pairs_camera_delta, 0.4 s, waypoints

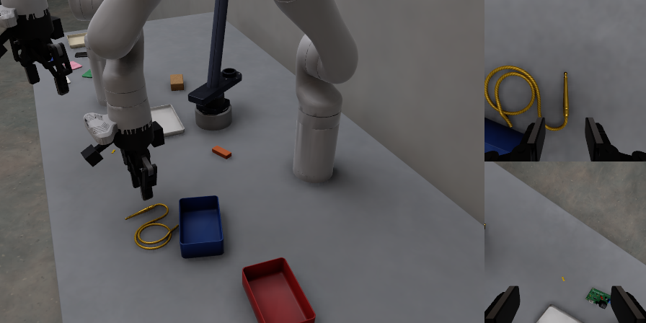R -392 -159 897, 1 81 59, -84 -32 45, 85. L -201 43 888, 0 81 58, -56 -48 68, 41. Camera 1430, -1 -81 -59

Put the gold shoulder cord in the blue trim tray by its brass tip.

L: position x=-7 y=+44 z=+27 rotation rx=+0.2 ry=-0.4 rz=-0.6 grip=-20
